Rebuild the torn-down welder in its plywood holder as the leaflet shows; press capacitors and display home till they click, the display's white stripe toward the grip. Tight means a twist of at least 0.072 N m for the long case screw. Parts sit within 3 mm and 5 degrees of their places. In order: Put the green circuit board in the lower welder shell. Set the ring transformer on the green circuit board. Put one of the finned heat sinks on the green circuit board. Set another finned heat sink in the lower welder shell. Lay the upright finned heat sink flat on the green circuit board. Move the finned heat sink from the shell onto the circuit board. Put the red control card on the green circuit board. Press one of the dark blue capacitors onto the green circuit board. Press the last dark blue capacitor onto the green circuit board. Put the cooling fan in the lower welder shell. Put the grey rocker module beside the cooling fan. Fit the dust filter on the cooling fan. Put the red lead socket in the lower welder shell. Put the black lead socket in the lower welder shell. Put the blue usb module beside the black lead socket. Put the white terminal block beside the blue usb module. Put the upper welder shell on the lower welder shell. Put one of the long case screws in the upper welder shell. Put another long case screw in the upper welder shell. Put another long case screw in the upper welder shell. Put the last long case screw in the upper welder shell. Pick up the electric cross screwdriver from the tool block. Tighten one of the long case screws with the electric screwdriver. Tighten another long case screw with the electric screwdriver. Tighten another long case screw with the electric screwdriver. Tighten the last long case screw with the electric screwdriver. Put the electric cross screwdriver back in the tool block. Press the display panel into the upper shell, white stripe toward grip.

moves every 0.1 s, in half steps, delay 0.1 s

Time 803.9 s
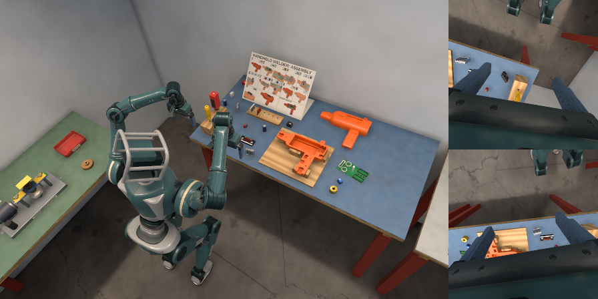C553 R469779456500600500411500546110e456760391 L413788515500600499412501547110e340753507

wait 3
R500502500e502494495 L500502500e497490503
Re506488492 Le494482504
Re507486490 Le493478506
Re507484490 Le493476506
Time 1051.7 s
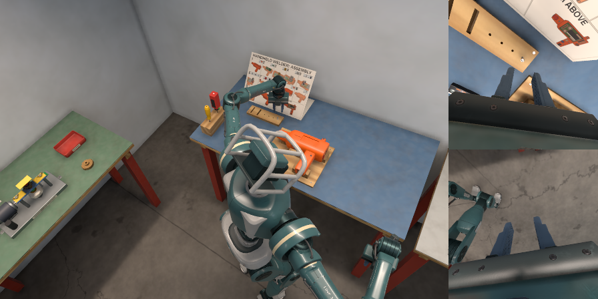C553 R603829343499600501585501448038e562778280 L535844572499600500599500484033e474776530

L501548503502486501500
L502528501501492498500
L500512500501496498500
hold
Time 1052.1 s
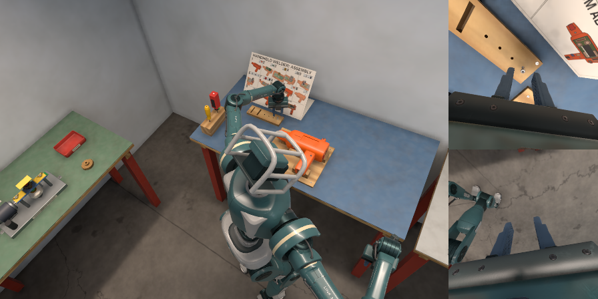C553 R603829343499600501585501448038e562778280 L535853573499600500600501493033e476779531

hold
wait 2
L501506498
L502514496
L503516499
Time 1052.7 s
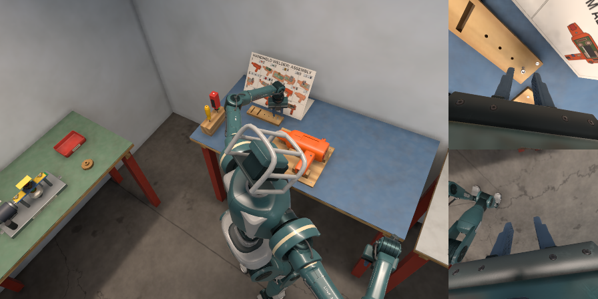C553 R603829343499600501585501448038e562778280 L535853573500600500600500493033e476779531

L502514501
L500516500
L500516500
L500510500
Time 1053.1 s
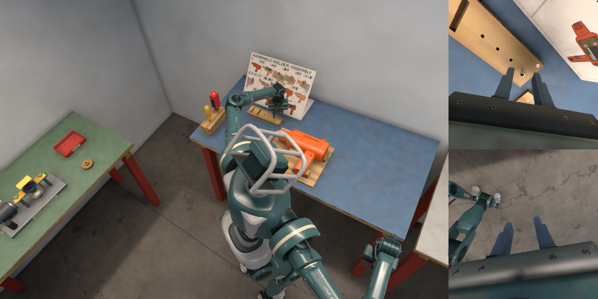C553 R603829343499600501585501448038e562778280 L535856572500600500600501493033e477780531

hold
hold
L500500500500500500467
hold
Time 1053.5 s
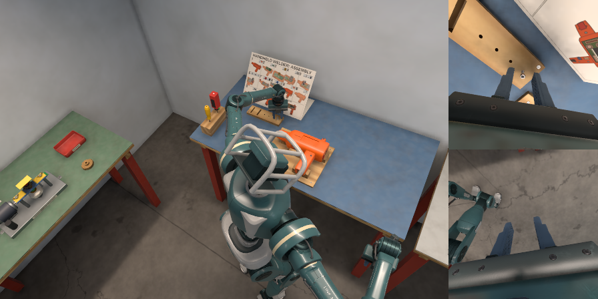C553 R603829343499600501585501448038e562778280 L535858572500600500600500493033e477780531

hold
hold
hold
hold
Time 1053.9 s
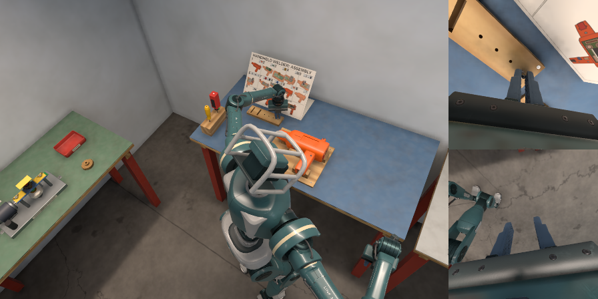C553 R603829343499600501585501448038e562778280 L535858572500600500600500493008e477781531

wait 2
L500488500
L500470500
L500444500500506500500e492476498
L499424497499516502500
